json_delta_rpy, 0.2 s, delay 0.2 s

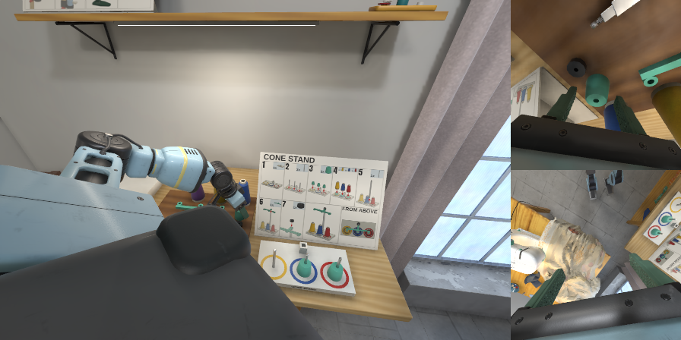R 402 -159 498, 0 0 -100, 0 100 0, 110. L 412 579 44, 34 -1 -94, 1 100 -1, 64. Base. Head 53 34. Camera 98 70 637, 50 66 -56, 80 -61 0

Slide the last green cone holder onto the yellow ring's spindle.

{}
